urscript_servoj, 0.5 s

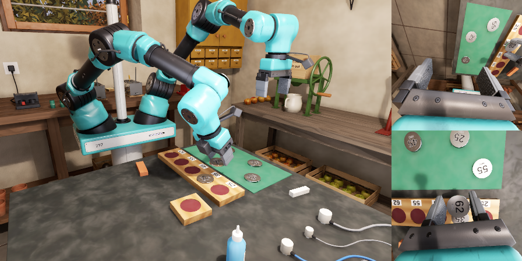R joints -21 63 58 12 62 94, 742 75 918, -10 49 -87, 98 20 0, 49. L joints -6 39 70 -21 74 12, 720 300 1085, 0 0 -100, 0 -100 0, 94. Camera 1237 -327 1221, -79 51 -34, 53 85 1
servoj([-0.3604, 1.1078, 1.0096, 0.2143, 1.0740, 1.6410]) # right
rq_move(122) # right
servoj([-0.1021, 0.6785, 1.2275, -0.3625, 1.2905, 0.2129]) # left
rq_move(0) # left

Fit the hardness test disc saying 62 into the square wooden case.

servoj([-0.2142, 1.1853, 0.7296, 0.1874, 1.3001, 1.5449]) # right
rq_move(152) # right
